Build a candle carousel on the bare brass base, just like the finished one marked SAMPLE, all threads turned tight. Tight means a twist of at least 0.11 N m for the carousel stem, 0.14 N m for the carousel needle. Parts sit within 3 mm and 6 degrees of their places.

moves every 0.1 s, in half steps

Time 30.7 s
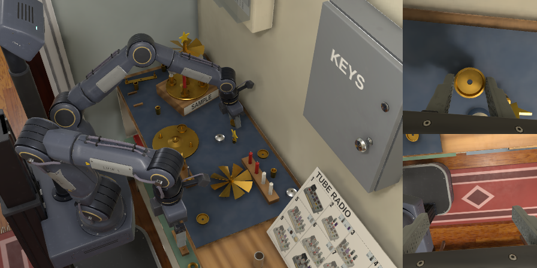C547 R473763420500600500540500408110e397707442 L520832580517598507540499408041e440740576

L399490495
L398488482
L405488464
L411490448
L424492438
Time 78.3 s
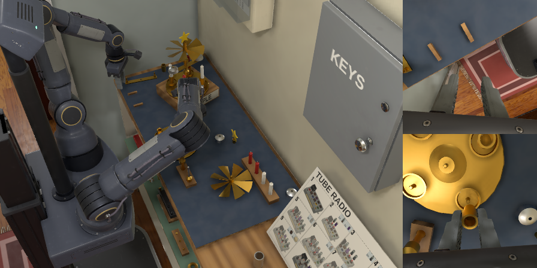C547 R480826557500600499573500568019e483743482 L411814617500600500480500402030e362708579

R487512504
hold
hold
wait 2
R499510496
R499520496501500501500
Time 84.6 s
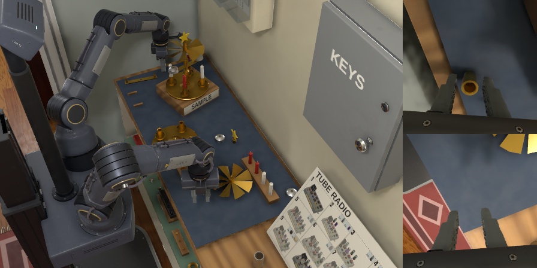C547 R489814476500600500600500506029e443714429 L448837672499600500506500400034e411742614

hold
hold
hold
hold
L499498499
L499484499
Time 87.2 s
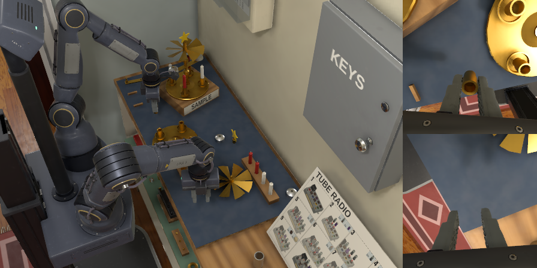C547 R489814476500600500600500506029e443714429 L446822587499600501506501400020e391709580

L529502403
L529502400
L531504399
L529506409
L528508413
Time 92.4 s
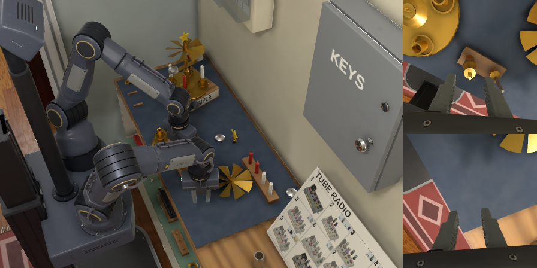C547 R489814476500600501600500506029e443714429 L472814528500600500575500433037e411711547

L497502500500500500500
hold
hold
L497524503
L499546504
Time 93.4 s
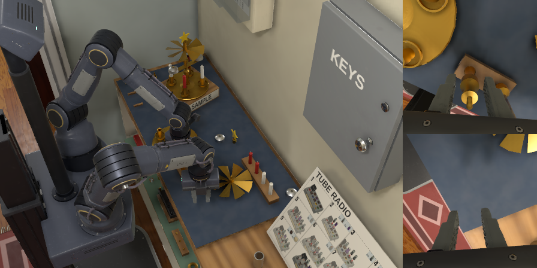C547 R489814476500600501600500506029e443714429 L473829528500600500575500433037e420717544

L497504500
hold
L499502501
L499502501500500500478
hold
hold
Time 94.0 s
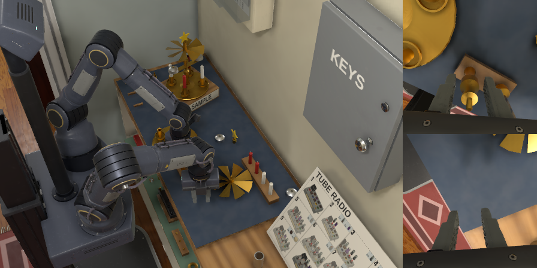C547 R489814476500600501600500506029e443714429 L473830528500600500575500433037e420717544

hold
hold
hold
hold
L499494501
L497486500
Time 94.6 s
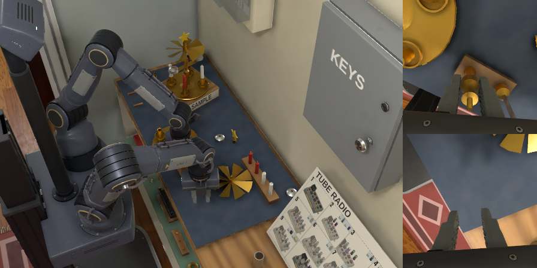C547 R489814476500600501600500506029e443714429 L473829529500600500575500433023e420717544

L497482500
L499482501501498499500
L497478503500488500500
L496476504500476500500
L493476519499464499500
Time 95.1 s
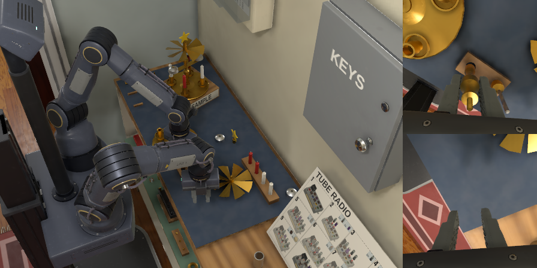C547 R489814476500600501600500506029e443714429 L472823529500600500583500443023e416714544

L489480534500454500500
L487486551500446500500e473486502
L485490558500438500500
L483492561500434500500
L483494561500436500500
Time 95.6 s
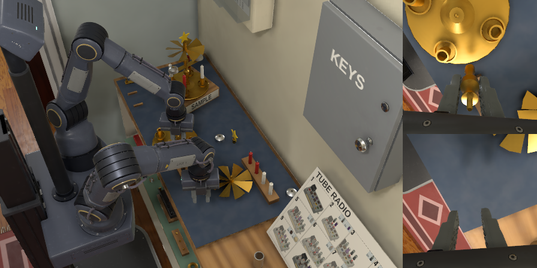C547 R489814476500600501600500506029e443714429 L469819544500600500600500496023e410711545

L481496563501434499500
L483494564503434500500
L484496560500438500500
L485500558500442500500
L487504548500460500500
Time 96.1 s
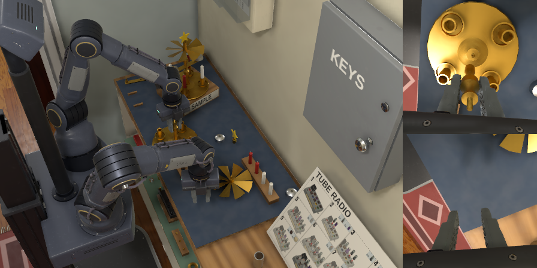C547 R489814476500600501600500506029e443714429 L465818560500600500586500552023e407710547

L488506533500484500500
L493504516
L497502506
hold
L497502500500500500500
hold
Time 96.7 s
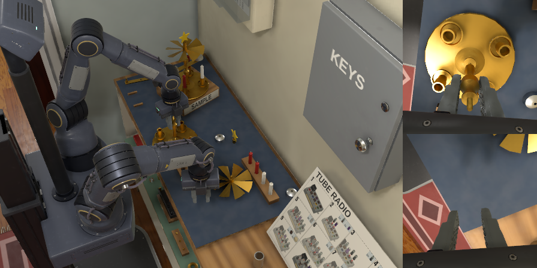C547 R489814476500600501600500506029e443714429 L464819563500600500584500555023e408710548

L499512499
L499522499
L499524499
L497520500
L497512500499500499500
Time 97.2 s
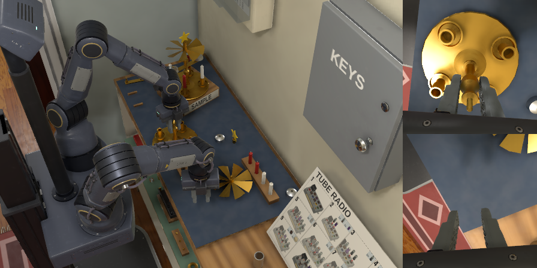C547 R489814476500600501600500506029e443714429 L464824563500600500584500555024e411711548

hold
hold
L499502499499546499500
L499502499499594499500
L499502499500608500500
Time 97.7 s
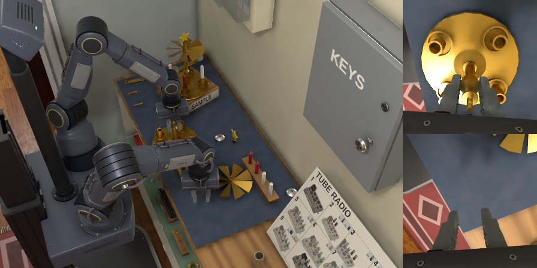C547 R489814476500600501600500506029e443714429 L464824563500600500597500524023e410711552

L499502499499614501500
L499502499499614501500
L499502499497612500500
L499502499499610501500
L499502499500612500500
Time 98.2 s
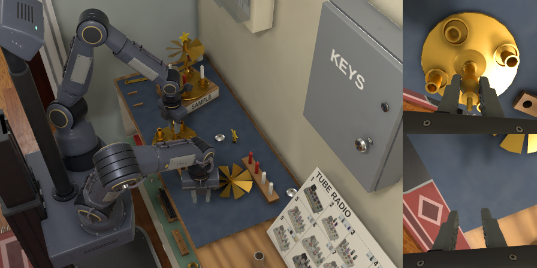C547 R489814476500600501600500506029e443714429 L465824563499600500560500420023e409711564

L497502500500612500500
L497502500499610501500
L497502500499610501500
L497502500500610500500
L497502500500612500500
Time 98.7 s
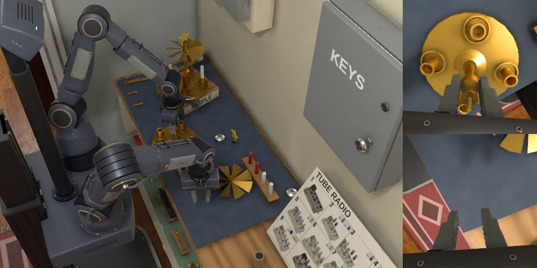C547 R489814476500600501600500506029e443714429 L465824563499600501459501409023e409713573

L497502500500612500500
L497500500500608500500
L497500500500612500500
L497500500500612500500
L497500500499610501500
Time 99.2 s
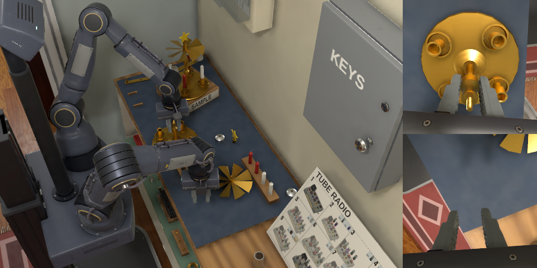C547 R489814476500600501600500506029e443714429 L465824563500600501400500491023e408716581

L497500500499608501500
L497500500500608500500
L497500500500610500500
L499500501500610500500
L499500499500610500500
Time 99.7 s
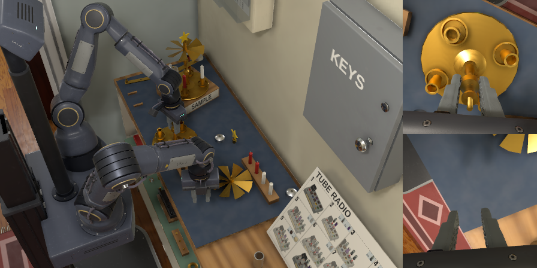C547 R489814476500600501600500506029e443714429 L464824563501600500442500582023e408719589

L499500499500612500500e496510521
L499500499500612500500
L499500499500604500500
L499500499500564500500
L499500499500520500500
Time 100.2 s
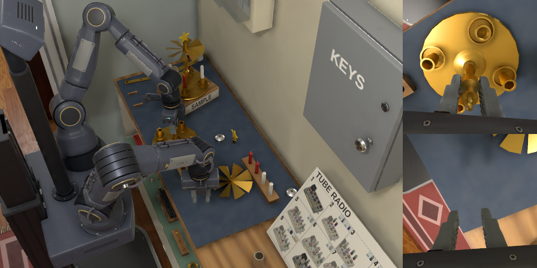C547 R489814476500600501600500506029e443714429 L464824563501600500520500598023e408722595

hold
hold
L499502499500500500510
hold
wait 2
L499502501500476500500
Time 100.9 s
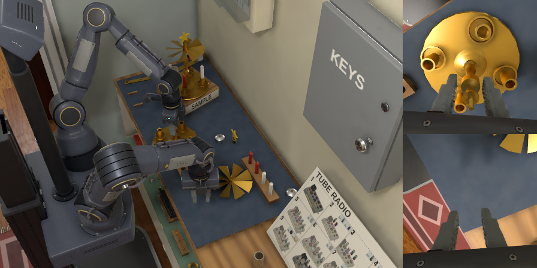C547 R489814476500600501600500506029e443714429 L465824563501600500520500598033e408723595

L499502501500432500500
L497500500500400500500
L497500500500392500500
L497502500500394500500
L499502499500392500500
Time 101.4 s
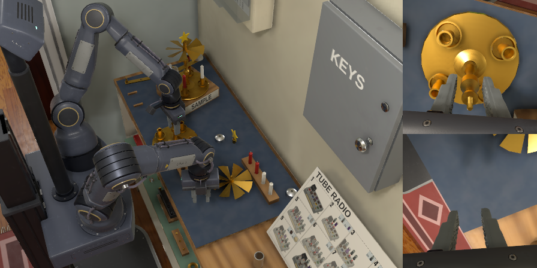C547 R489814476500600501600500506029e443714429 L465824563500600500447500585033e408719589

L497502500500392500500
L499502501500392500500
L497502500500392500500
L499500499500392500500
L499500499500392500500
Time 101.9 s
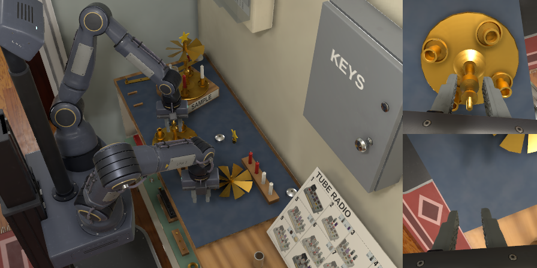C547 R489814476500600501600500506029e443714429 L465824563500600500401500488033e408716582

L499502501500392500500
L497502500500390500500
L497502500500392500500
L497502500500394500500
L497502500500392500500e498490465
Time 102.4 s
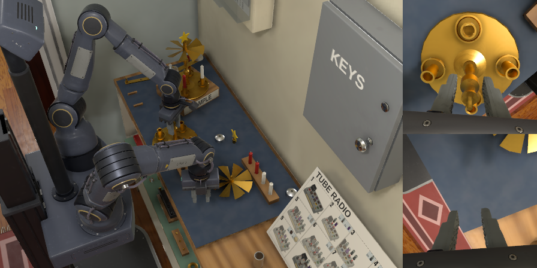C547 R489814476500600501600500506029e443714429 L465824563500600500451500413033e408713575

L497502500500394500500
L499502499500390500500
L500502500500392500500
L499500501500390500500
L497500500500392500500
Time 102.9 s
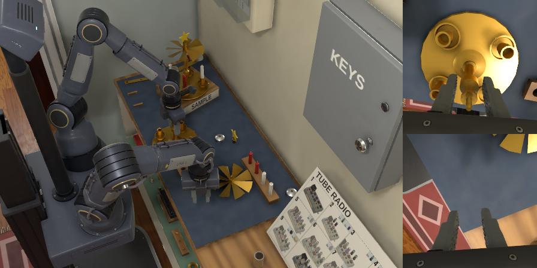C547 R489814476500600501600500506029e443714429 L465824563500600500559500419033e409712565

L497502500500394500500
L497502500500392500500
L497502500501392499500
L497502500501392499500
L497502500500392500500
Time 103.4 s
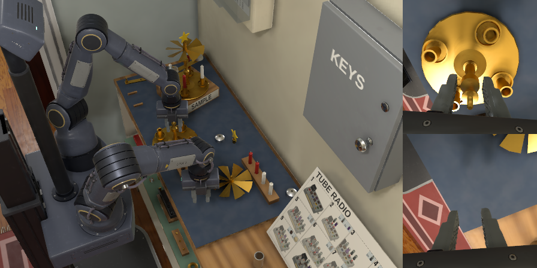C547 R489814476500600501600500506029e443714429 L464824563500600500600500510033e410711554

L499502501500418500500
L499502501500462500500
hold
hold
L497502500500500500482
hold
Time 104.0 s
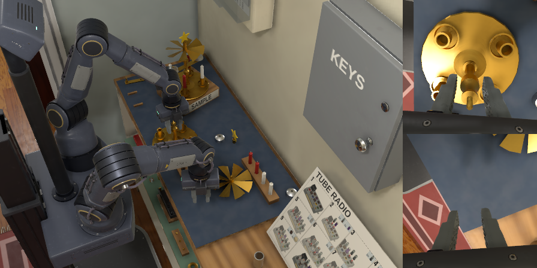C547 R489814476500600501600500506029e443714429 L465824563500600500589500546033e411711550

hold
hold
hold
hold
L497502500500508500500
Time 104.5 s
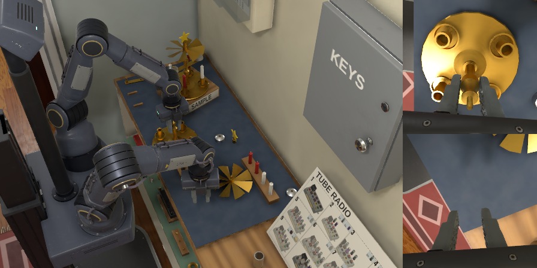C547 R489814476500600501600500506029e443714429 L465824563500600500589500545023e411711550

L497502500500548500500
L497502500500588500500
L497502500500606500500
L497502500499608499500
L497502500499610499500
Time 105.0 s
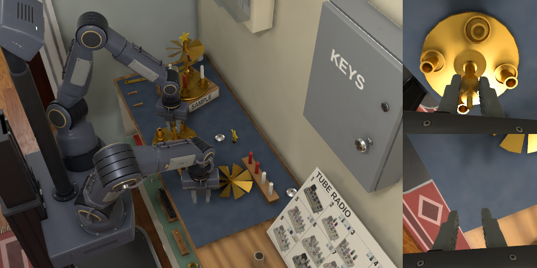C547 R489814476500600501600500506029e443714429 L464824563500600500593500463023e410711559

L499502499500612500500
L499502499500610500500
L499502499499608501500
L499502499499610501500
L499502499500608500500
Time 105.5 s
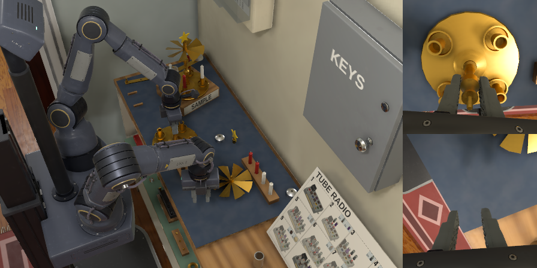C547 R489814476500600501600500506029e443714429 L464824563500600500524500403023e409712569

L499502499499608499500
L499502499497610500500
L499500499500610500500
L499500499500606500500e495504523
L499500499499608501500
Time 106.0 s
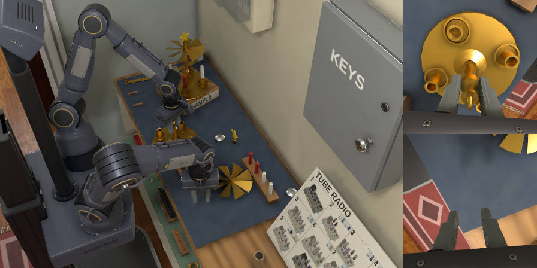C547 R489814476500600501600500506029e443714429 L465824563500600500422500438023e408714577

L499500499499610501500
L499500499497608500500
L499500499497608500500
L499500499500608500500
L499500499500610500500
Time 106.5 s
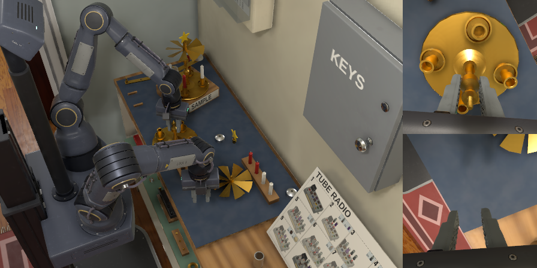C547 R489814476500600501600500506029e443714429 L465824563500600500403500526023e408717585

L499500499500610500500
L499500499500610500500
L499500499499608501500
L499500499499608501500
L499500499500610500500
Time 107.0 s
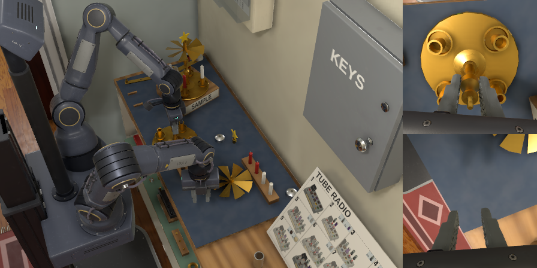C547 R489814476500600501600500506029e443714429 L465824563500600500485499599023e408721592

L499500499499600499500
L499500499499562499500
hold
hold
hold
L499500499500500500510
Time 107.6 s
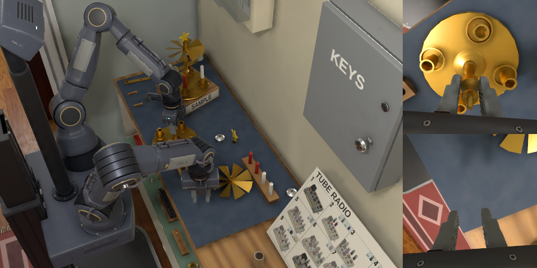C547 R489814476500600501600500506029e443714429 L465824563500600501523500597023e408723596

L499500499500500500509
hold
hold
L496502501500474500500
L497502500500432500500
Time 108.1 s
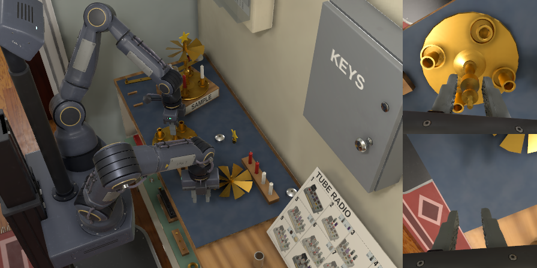C547 R489814476500600501600500506029e443714429 L465824563500600500515500599032e408723595

L499502499500402500500
L497502500500394500500
L497502500500394500500
L497502500500392500500
L500500500501392499500
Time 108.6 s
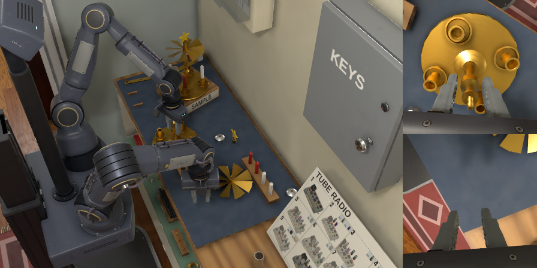C547 R489814476500600500600500506029e443714429 L465824563500600500420500560032e408719589

L497500500501390499500
L497502500500392500500e495482468
L499502499500392500500
L500502500500392500500
L499502501500394500500
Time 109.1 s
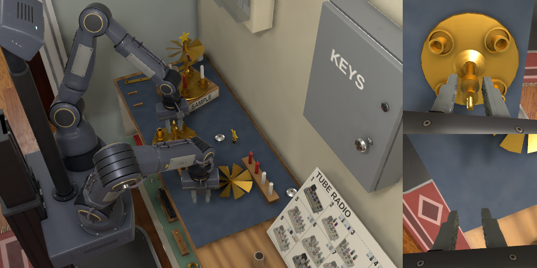C547 R489814476500600501600500506029e443714429 L465824563500600500407500462032e408715581

L497500500500390500500
L497500500500390500500
L497502500500392500500
L497502500500394500500
L497502500500394500500
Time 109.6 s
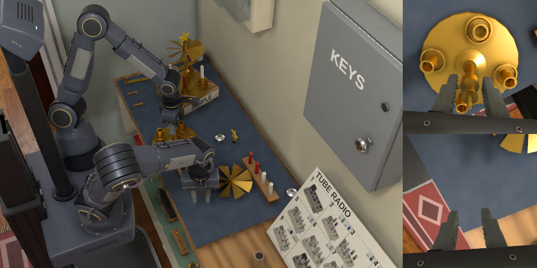C547 R489814476500600501600500506029e443714429 L465824563500600500485500401032e408713573

L499502499500392500500
L499502499500392500500
L499502501500394500500
L499502501500392500500
L497502500500394500500
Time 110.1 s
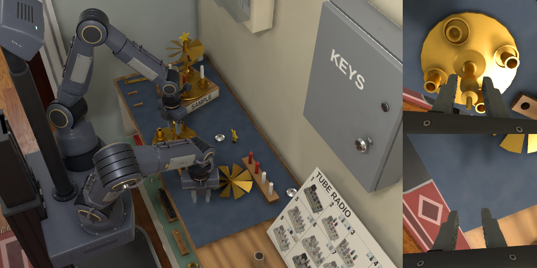C547 R489814476500600501600500506029e443714429 L465824563500600500578500437032e409711564

L497502500500394500500
L497502500500394500500
L497500500500392500500
L497500500500392500500
L499502501501416499500
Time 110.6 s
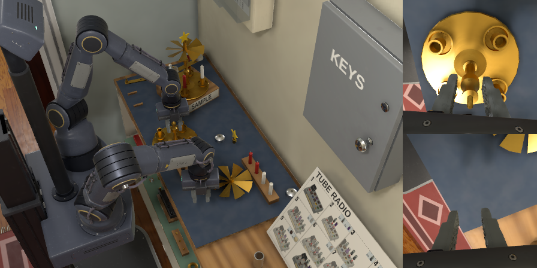C547 R489814476500600501600500506029e443714429 L465824563500600500595500532032e410711554

L499502501501462499500
L497502500500492500500
hold
hold
L499502501500500500483
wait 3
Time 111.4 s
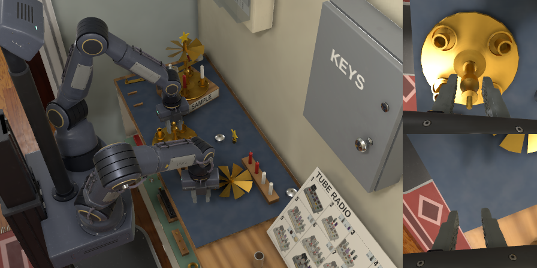C547 R489814476500600501600500506029e443714429 L465824563500600500591500541032e411711551

hold
hold
hold
hold
L497502500500526500500
L497502500500568500500
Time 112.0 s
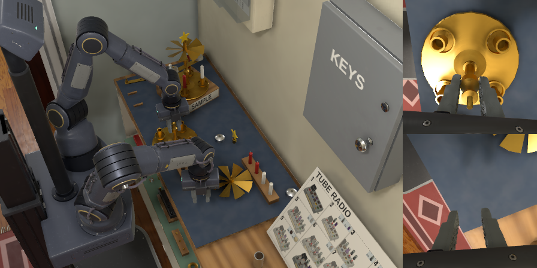C547 R489814476500600501600500506029e443714429 L465824563500600500594500533023e411711552

L497502500500598500500
L497502500500608500500
L497502500499604499500
L499502499499604501500
L499502499499606501500
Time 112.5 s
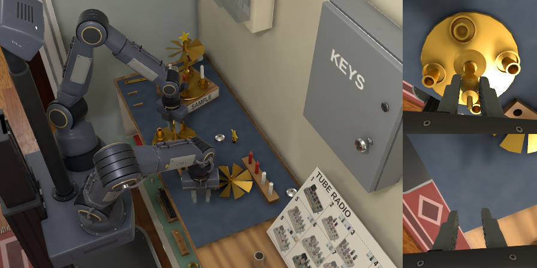C547 R489814476500600501600500506029e443714429 L465824563500600501574500433023e409711563

L499502499499610499500
L499502499500608500500
L499500499499606501500
L499500499499608501500e492504528
L499500499500606500500
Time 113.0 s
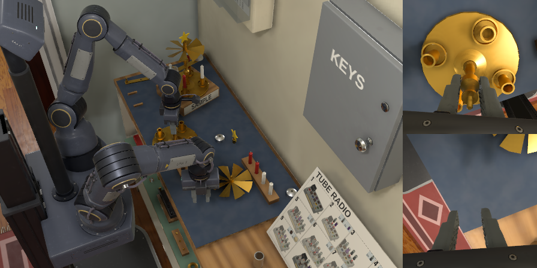C547 R489814476500600501600500506029e443714429 L465824563500600500480500402023e409713572

L499500499499606499500
L499500499497606500500
L499500499500606500500
L499500499500608500500
L499500499499606501500
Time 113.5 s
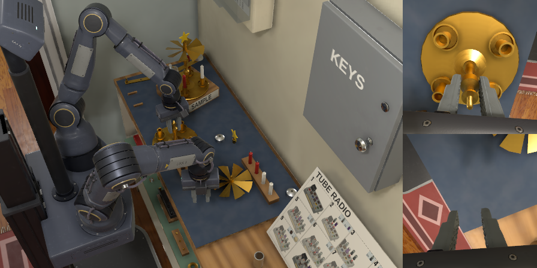C547 R489814476500600501600500506029e443714429 L465824563500600500406500465023e408715580

L499500499499606501500
L499500499499608499500
L499500499499610499500
L499500499499606501500
L499500499499606501500
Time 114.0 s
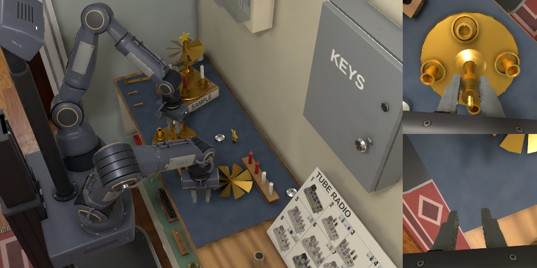C547 R489814476500600501600500506029e443714429 L465824563500600500422500562023e408718587

L499500499500606500500
L499500499499608499500
L499500499500608500500
L499500499500608500500
L499500499497582500500
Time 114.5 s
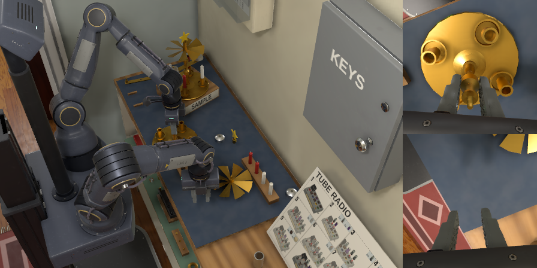C547 R489814476500600501600500506029e443714429 L465824563500600501510500599023e408723594

L499500499497540500500
L499500499500508500500
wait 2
L499500499500500500510
L499500499500500500509
hold
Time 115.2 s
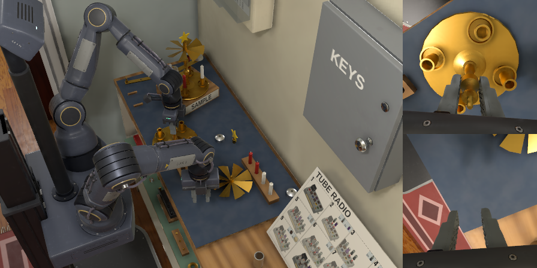C547 R489814476500600501600500506029e443714429 L465824563500600500520500598023e408723596

hold
hold
hold
L496502501500474500500
L496502501500432500500
L497502500500404500500
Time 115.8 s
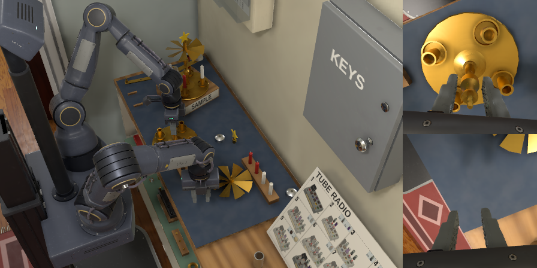C547 R489814476500600501600500506029e443714429 L464824563500600500496500600032e408722594

L499502499500394500500
L499500499500392500500e495478468
L497500500500390500500
L499502499501394499500
L497502500500394500500
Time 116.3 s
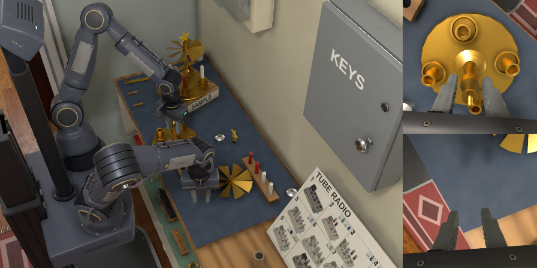C547 R489814476500600500600500506029e443714429 L464824563500600500413500548032e408718586

L499502501500394500500
L499502501500394500500
L499502499500392500500
L499500499500394500500
L497500500501396501500
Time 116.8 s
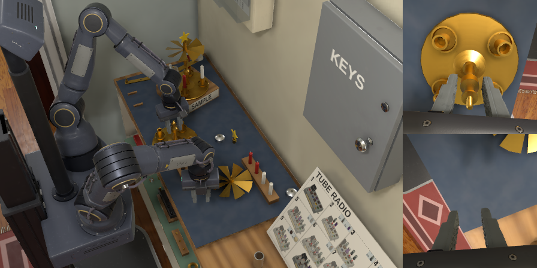C547 R489814476500600501600500506029e443714429 L465824563500600500413500451032e408715580

L497502500500392500500
L497502500500392500500
L499502501500392500500
L500502500500394500500
L499502499500392500500
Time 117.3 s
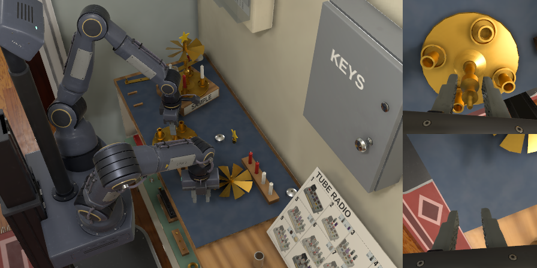C547 R489814476500600501600500506029e443714429 L465824563500600500496500400032e409713572

L497502500500392500500
L497502500500392500500
L497500500500392500500
L497500500500394500500
L499502501500394500500
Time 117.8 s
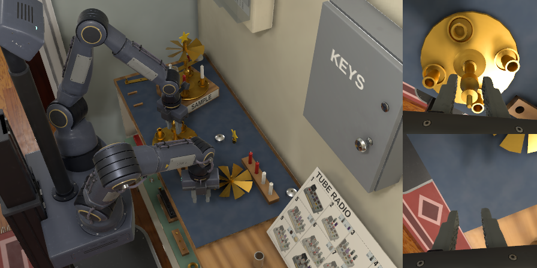C547 R489814476500600501600500506029e443714429 L465824563500600500578500437032e409711563

L499502501500394500500
L497502500500394500500e501498453
L497502500500394500500
L499502499500416500500
L499502501500460500500
